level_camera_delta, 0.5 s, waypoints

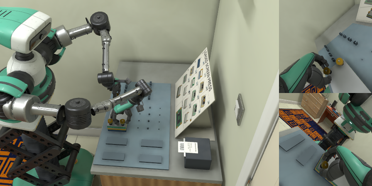R -104 1003 945, -1 100 1, -100 -1 -3, 30, tips 15 24 124, 24 69 125, 6 70 125, -10 40 66, -21 39 59. L -145 1001 1139, -1 100 0, -14 0 -99, 30, tips 15 -24 124, 24 -69 126, 6 -69 125, -10 -40 66, -21 -39 60. Base. Camera 1080, -1 66 75, 100 2 0

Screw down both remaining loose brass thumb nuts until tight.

R501500500500474500499t500499500i500500500m500500500r500500499l500500499 L500499500500475500500t501500501i500500500m500500501r500500500l500500500 B500500500
